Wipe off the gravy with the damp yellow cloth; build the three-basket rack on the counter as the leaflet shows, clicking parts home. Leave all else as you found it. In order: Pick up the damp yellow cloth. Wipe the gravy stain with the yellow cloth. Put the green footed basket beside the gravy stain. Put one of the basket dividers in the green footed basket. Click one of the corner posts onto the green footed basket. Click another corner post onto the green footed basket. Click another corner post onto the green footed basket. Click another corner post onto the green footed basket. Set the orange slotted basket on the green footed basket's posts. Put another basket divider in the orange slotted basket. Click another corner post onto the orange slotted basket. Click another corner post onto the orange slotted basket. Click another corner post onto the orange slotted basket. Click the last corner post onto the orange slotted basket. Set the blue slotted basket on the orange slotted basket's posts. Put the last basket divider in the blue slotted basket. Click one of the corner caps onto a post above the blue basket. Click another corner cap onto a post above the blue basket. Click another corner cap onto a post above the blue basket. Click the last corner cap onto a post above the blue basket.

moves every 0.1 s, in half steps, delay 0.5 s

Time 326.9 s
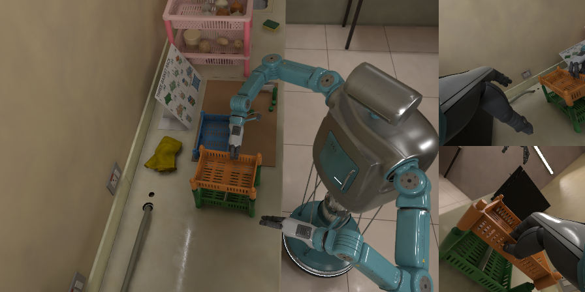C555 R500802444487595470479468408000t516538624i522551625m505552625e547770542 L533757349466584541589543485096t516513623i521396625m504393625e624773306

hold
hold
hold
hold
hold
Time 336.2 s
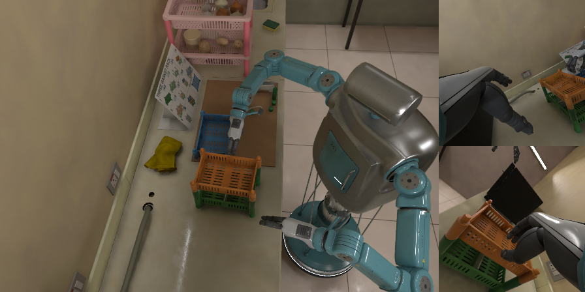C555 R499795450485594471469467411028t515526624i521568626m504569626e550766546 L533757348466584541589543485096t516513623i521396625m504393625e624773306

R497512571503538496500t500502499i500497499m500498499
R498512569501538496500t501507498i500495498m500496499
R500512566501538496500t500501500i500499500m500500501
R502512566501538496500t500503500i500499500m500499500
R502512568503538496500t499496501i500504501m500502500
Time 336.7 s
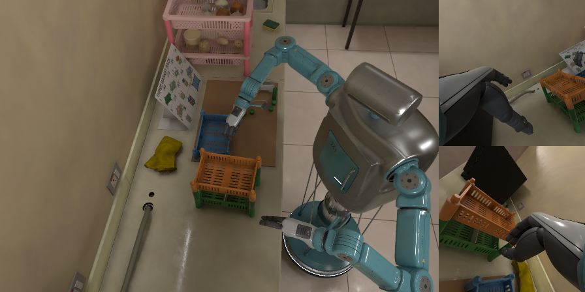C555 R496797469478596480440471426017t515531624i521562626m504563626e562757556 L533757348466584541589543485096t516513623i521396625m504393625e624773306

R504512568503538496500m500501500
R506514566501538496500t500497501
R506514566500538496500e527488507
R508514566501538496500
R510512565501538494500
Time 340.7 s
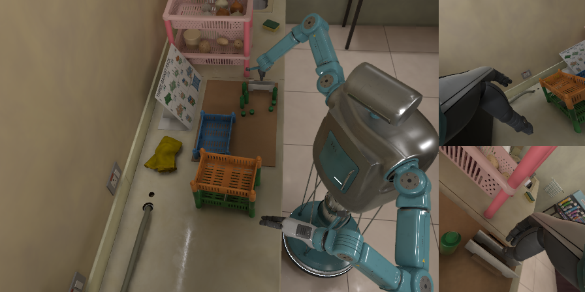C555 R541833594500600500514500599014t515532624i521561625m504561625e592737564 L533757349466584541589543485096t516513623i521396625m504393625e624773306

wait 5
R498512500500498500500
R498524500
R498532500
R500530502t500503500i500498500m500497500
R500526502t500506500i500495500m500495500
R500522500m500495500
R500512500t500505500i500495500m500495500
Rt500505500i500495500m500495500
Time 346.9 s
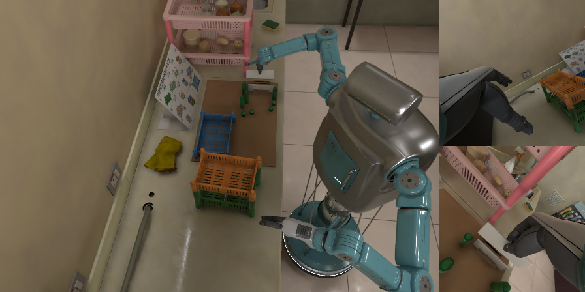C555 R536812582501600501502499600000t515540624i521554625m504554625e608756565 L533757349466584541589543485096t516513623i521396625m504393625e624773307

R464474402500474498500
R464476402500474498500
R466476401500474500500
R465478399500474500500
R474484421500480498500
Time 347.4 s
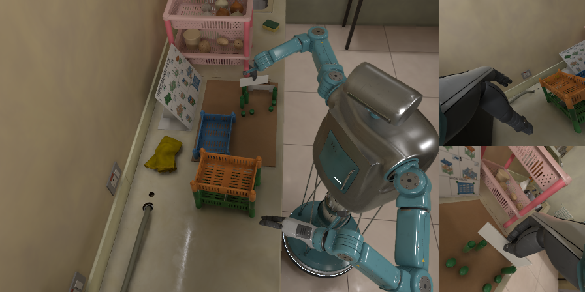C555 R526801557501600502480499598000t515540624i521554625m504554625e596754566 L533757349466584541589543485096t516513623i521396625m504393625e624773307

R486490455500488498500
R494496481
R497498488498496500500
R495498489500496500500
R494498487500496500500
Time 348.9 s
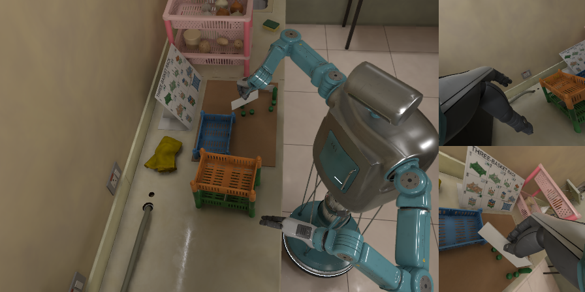C555 R513792519502600502448499585000t515540624i521554625m504554625e565750558 L533757349466584541589543485096t516513623i521396625m504393625e624773307

R470484401502476500500
R469486395502474500500
R473486397500472500500e437458429
R473486397500472500500e445456428
R473486397500474500500
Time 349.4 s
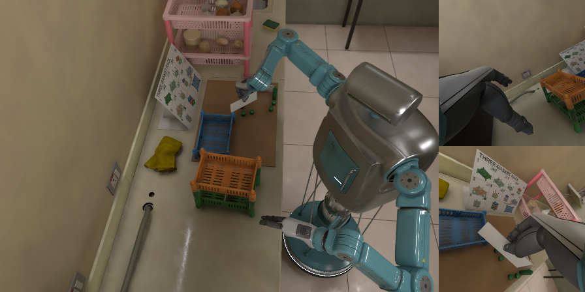C555 R511791513502600503443498582000t515540624i521554625m504554625e560747555 L533757349466584541589543485096t516513623i521396625m504393625e624773306

R473488397500474500500
R473490397500474500500
R475490396500474500500
R477490396500474500500e470482419
R477492394500472500500e476482420
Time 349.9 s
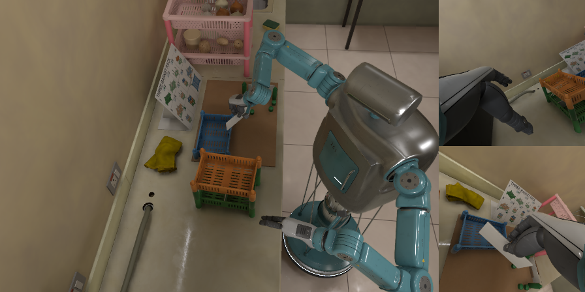C555 R504787487501600505425497566000t515539624i521554625m504553625e542736537 L533757349466584541589543485096t516513623i521396625m504393625e624773306

R477494394500472500500e480488420
R477496396500474500500e484494417
R480502400500476502500
R482508405500476502500
R487518431498482502500
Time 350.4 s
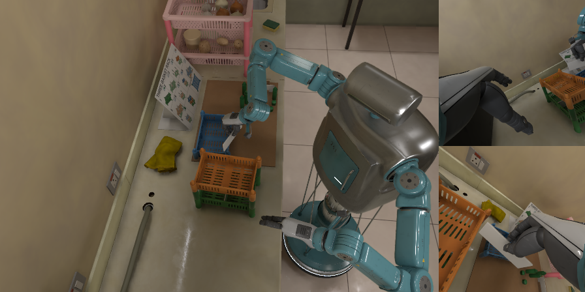C555 R497784459500600506412497547000t515539624i521554625m504553625e531730516 L533757349466584541589543485096t516513623i521396625m504393625e624773306

R491526461498490500500
R496522486
hold
R500500500
R500500500500498502500
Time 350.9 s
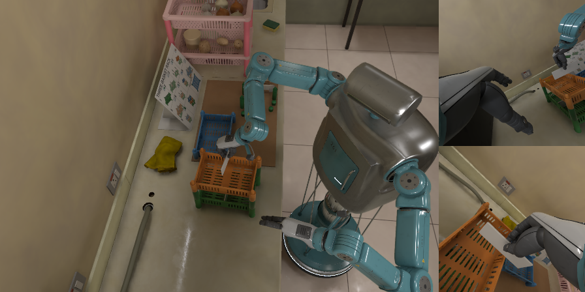C555 R491784432499600508403497525000t515539624i521554625m504553625e527729494 L533757348466584541589543485096t516513623i521396625m504393625e623773306

hold
R500500502500500500500
hold
hold
hold
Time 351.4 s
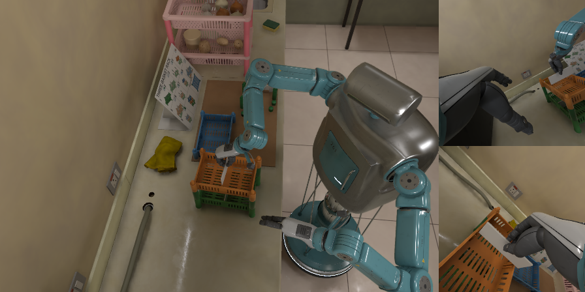C555 R490788426498600507402497521000t515539624i521554625m504553625e526731490 L533757349466584541589543485096t516513623i521396625m504393625e623773306

hold
hold
Rt500511496i500494498m500497499
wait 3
R498500500498494498500
R496502500496490497500
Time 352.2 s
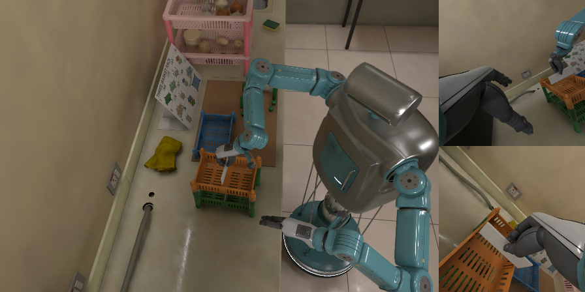C555 R490788426498600507402497520000t515540624i521554625m504553625e526731490 L533757349466584541589543485096t516513623i521396625m504393625e624773306

R496506500496492499500
R498508500
R500510500
R500512500
R500512498
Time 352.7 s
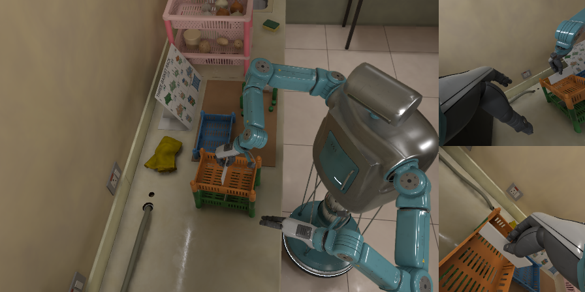C555 R490788426499600506402498518000t515540624i521555625m504554625e526732491 L533757348466584541589543485096t516513623i521396625m504393625e624773306

R500508496
R500506496
R500504496
hold
hold
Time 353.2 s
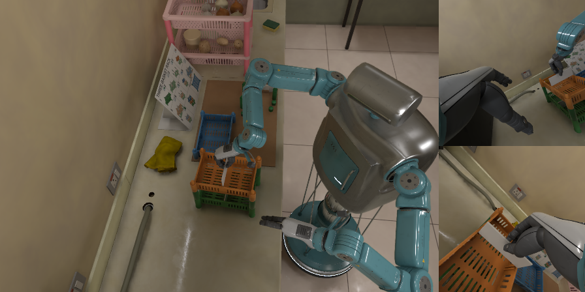C555 R490791426499600505401498515000t515540624i521555625m504554625e526733493 L533757348466584541589543485096t516513623i521396625m504393625e624773306

hold
hold
hold
hold
hold
hold
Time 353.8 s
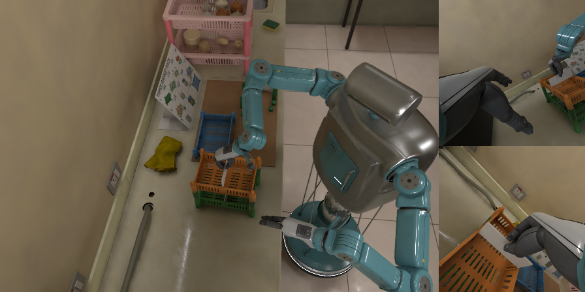C555 R490792426499600505401498515000t515540624i521555625m504554625e525734492 L533757349466584541589543485096t516513623i521396625m504393625e623773306

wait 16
Rt501510497i500493498m501495498
hold
hold
hold
hold
hold
hold
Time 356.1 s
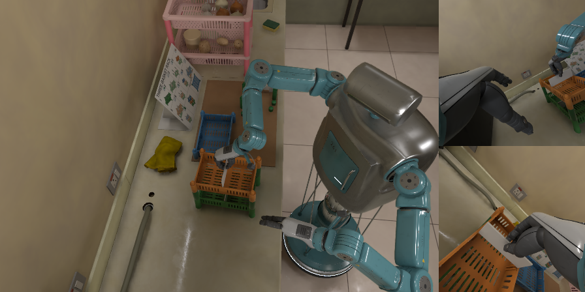C555 R490792426499600505401498515000t515540624i521554625m504554625e525734492 L533757349466584541589543485096t516513623i521396625m504393625e624773306

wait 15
Rt502511496i499493497m500496498
hold
hold
hold
hold
hold
hold
hold
hold
hold
hold
hold
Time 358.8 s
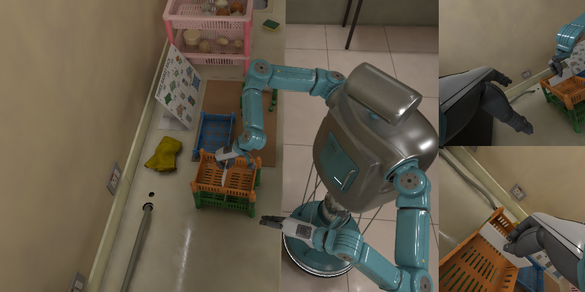C555 R490792426499600505401498515000t516539624i521554625m504553625e525734492 L533757349466584541589543485096t516513623i521396625m504393625e624773306

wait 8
R500502498
R500504498
R500506498
R498506500
R498508500498498500500
R500508500
R500510498
R500510498498500500500
hold
hold
hold
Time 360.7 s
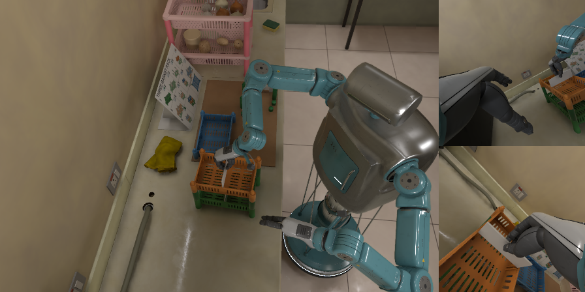C555 R489793426499600504401498515000t516539624i521554625m504553625e525734492 L533757349466584541589543485096t516513623i521396625m504393625e624773306

hold
hold
hold
hold
hold
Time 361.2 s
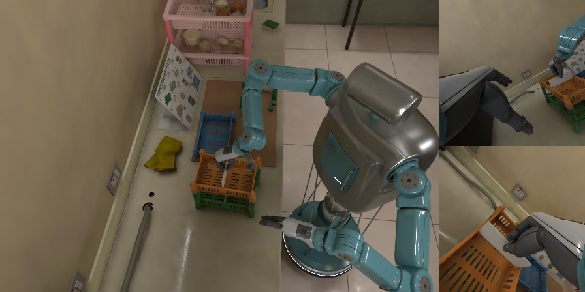C555 R490794426498600503401498515000t516539624i521554625m504553625e525735493 L533757349466584541589543485096t516513623i521396625m504393625e624773306

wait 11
R500504500e501492496
R500516500502500500500t502521491i499487494m500493496e499502492
R500530498t504533483i498479489m501489493e497512490
R498538498504502498500t505538478i498476486m501487492
R498540498504502498500
R500536498i498476487
R500530500
R500526500
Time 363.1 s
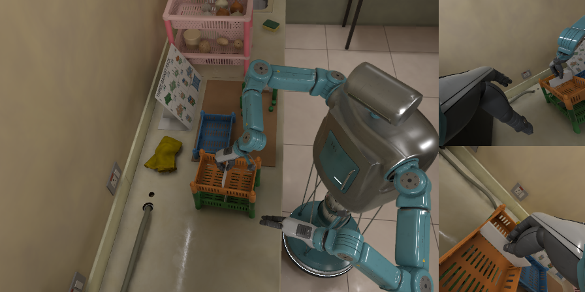C555 R490796426498600504401498515000t516540624i522553625m504553625e525735492 L533757349466584541589543485096t516513623i521396625m504393625e624773306

R500524500
hold
R500512500
hold
hold
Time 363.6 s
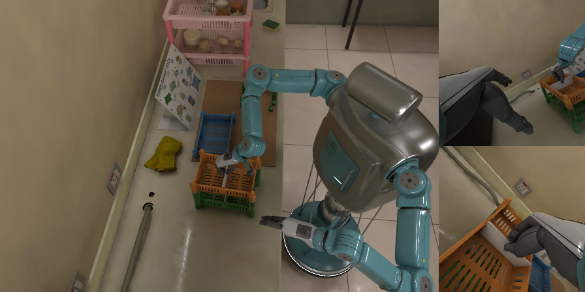C555 R490803426499600505401498515000t515541624i521553625m504553624e524739490 L533757349466584541589543485096t516513623i521396625m504393625e624773306

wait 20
R500506500t503527487i499482491m501491495
R500502500t501508497i500494498m500497499
Rt500499500i500501500m500501500
R500502500t500499500
Rt500499500i500502500m500502500
Rt500499500i500502500m500502500
Rt500494500i500506500m500507500
Rt500493500i500506500
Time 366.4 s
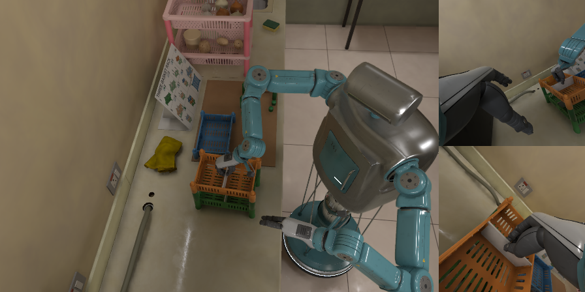C555 R490804425499600505401498515000t515540624i521554625m504553625e524740490 L533757349466584541589543485096t516513623i521396625m504393625e624773306

hold
hold
hold
hold
hold
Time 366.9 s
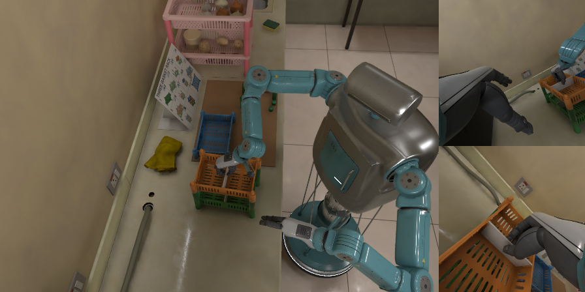C555 R490805425499600505401499515009t515535624i521559625m504559625e524740490 L533757349466584541589543485096t516513623i521396625m504393625e624773306

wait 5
R500480502
R501460508
R506448535e509464537
R512450565t500497500i500504500m500504500e513466569
R515466591t500491500i500509500m500510500e515484593
R517488605498502498500t500491500i500509500e521500606
R517502609e529506607
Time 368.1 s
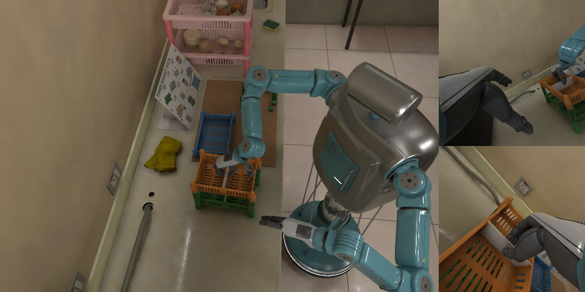C555 R490803426499600505401499516016t515531624i521562625m504562625e524739490 L533757349466584541589543485096t516513623i521396625m504393625e624773306

R519508608500502500500e537510604
R519512606500502500500e545516603
R519514606
R517516609
R517518609500502498500
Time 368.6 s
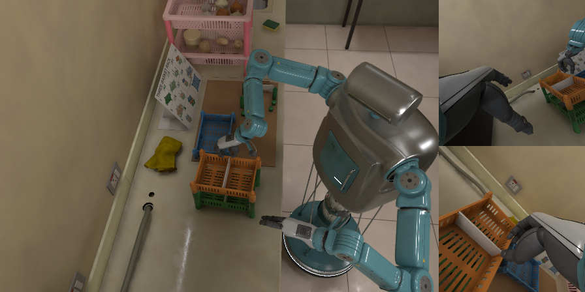C555 R493793443499600504401499516031t515524624i521570625m504570625e528734509 L533757349466584541589543485096t516513623i521396625m504393625e624773306

R519520606
R519520606500502500500
R517522607500502500500
R517522607
R519524606498502500500
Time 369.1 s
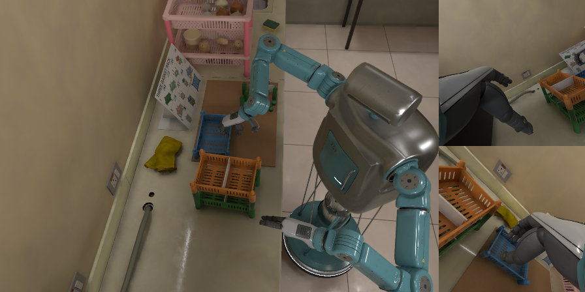C555 R497797472499600503401499517035t515522624i521572625m504572625e541739537 L533757349466584541589543485096t516513623i521396625m504393625e624773306

R519524606
R517526607e604544527
R517528605500502500500e597544516
R517530605e592540509
R519532604
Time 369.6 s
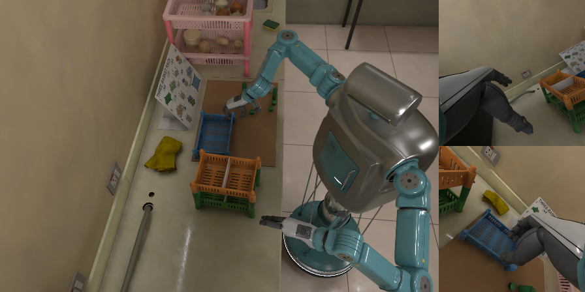C555 R502802501500600503402499518035t515522624i521572625m504572625e565752558 L533757349466584541589543485096t516513623i521396625m504393625e624773306

R519536602500502498500
R516540601
R513544593498502500500e546516494
R514548583
R511546557
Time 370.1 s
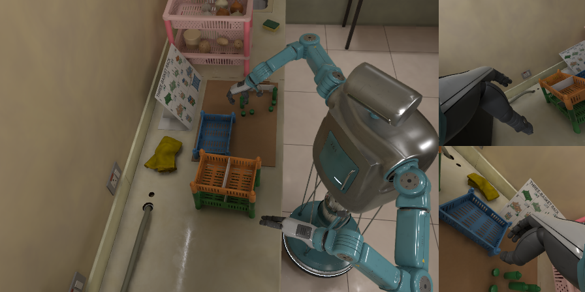C555 R507809529499600501402499520035t515522624i521572625m504572625e592763565 L533757349466584541589543485096t516513623i521396625m504393625e624773306

R506538532
R501522512
R500508502
hold
hold
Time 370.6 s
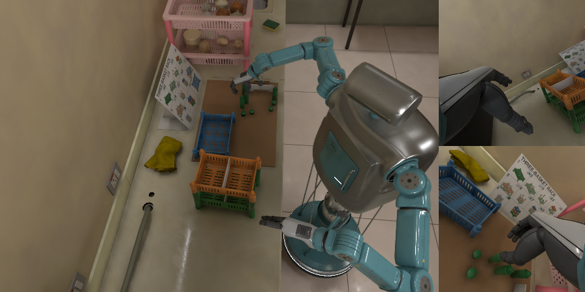C555 R511820554500600500402500521035t515522624i521572625m504572625e606767564 L533757349466584541589543485096t516513623i521396625m504393625e624773306

hold
hold
hold
hold
hold
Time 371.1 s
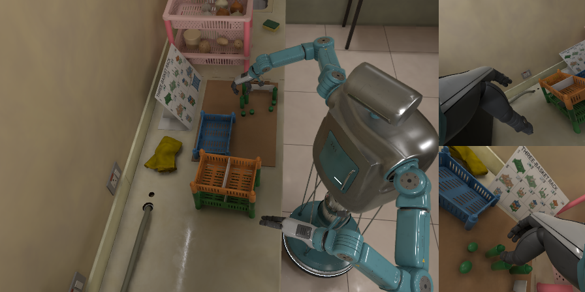C555 R512826558500600500402500521035t515522624i521572625m504572625e607767564 L533757349466584541589543485096t516513623i521396625m504393625e624773306

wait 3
R500520500
R498538500
R498546500e494510499
R500546500t500503500i500498500m500498500e492516497
R502540500t500505500i500496500m500496500
R500530500
R500518500t500504500i500496500m500496500
Rt500503500i500496500m500496500
